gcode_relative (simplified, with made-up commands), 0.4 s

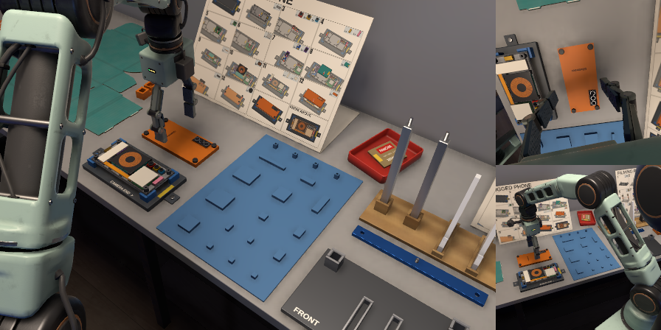R 589 127 67, 1 0 -100, 98 -18 1, 90. Base. Camera -87 -291 671, 68 25 -68, 36 -93 1

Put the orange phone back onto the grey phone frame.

G91 G1 X6.3 Y-0.8 Z-20.0 A-0.1 B0.0 C-5.3 S89.7
